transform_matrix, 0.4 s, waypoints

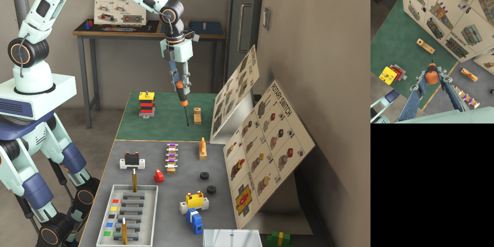R 571 122 178, 8 19 -98, 92 -38 0, 31. Base. Camera 956 -1118 681, -25 86 -45, 96 30 2
matrix: 0.373 0.925 0.076 0.571 0.904 -0.380 0.194 0.122 0.209 -0.003 -0.978 0.178; gripper: 0.031
base: 0.000 0.000 0.000

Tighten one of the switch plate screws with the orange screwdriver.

matrix: 0.206 0.977 0.060 0.552 0.964 -0.213 0.161 0.133 0.170 0.025 -0.985 0.292; gripper: 0.022
